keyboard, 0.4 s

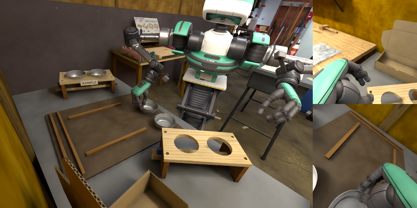R -31 448 666, 8 100 -1, -81 6 -58, 0, tips 15 39 124, 23 50 126, 6 51 124, -10 40 63, -21 39 56. L 395 258 405, -66 72 -20, -17 12 98, 25, tips 15 -27 124, 24 -67 126, 6 -66 125, -10 -40 66, -21 -39 60. Base. Camera 502, 6 53 84, 99 -11 0

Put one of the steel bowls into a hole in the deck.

R> d9 r39 s22 thumb 0 1 0 middle 0 1 0 ring 0 0 -3 little -1 0 -2
